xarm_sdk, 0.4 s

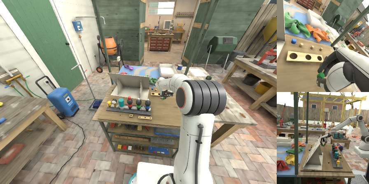R 726 -10 74, 3 -2 -100, 82 -57 4, 13, tips 22 50 176, 34 84 178, 8 84 177, -14 57 87, -30 57 78. Base. Head 6 40. Camera 27 166 712, 76 9 -64, 11 -99 0
arm.set_servo_cartesian([725.6, -9.6, 74.2, 178.0, -0.1, 55.1])
arm.set_gripper_position(81)
arm.move_thumb(22.0, 49.7, 175.9)
arm.move_index(34.1, 84.0, 177.6)
arm.move_middle(8.3, 83.9, 177.3)
arm.move_ring(-13.5, 56.9, 86.9)
arm.move_little(-29.7, 57.2, 78.0)
base.move(0.0, 0.0, 0.0)
head.move(6.4, 39.7)

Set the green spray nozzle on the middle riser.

arm.set_servo_cartesian([704.5, 67.8, 134.9, 178.2, 0.1, 60.2])
arm.set_gripper_position(0)
arm.move_thumb(23.1, 64.9, 171.1)
arm.move_index(32.6, 76.1, 175.0)
arm.move_middle(8.2, 76.8, 174.4)
arm.move_ring(-13.7, 58.1, 81.1)
arm.move_little(-29.8, 58.7, 73.6)
base.move(0.1, 0.2, 0.0)
